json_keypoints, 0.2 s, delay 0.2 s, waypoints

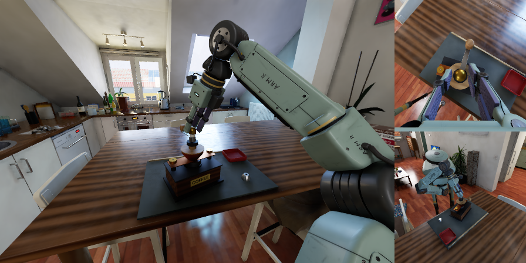R 653 129 227, 24 41 -88, 87 -50 0, 36. Base. Head 13 19. Camera 246 21 353, 92 21 -32, 22 -97 0
{"arm": {"points": [624.4, 79.4, 332.8, 629.0, 142.7, 227.3, 677.3, 114.8, 227.3]}, "base": [0.0, 0.0, 0.000], "head": [0.226, 0.331]}

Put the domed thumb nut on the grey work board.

{"arm": {"points": [596.6, 115.6, 334.3, 645.3, 157.6, 229.2, 660.1, 103.8, 229.4]}, "base": [0.0, 0.1, 0.000]}
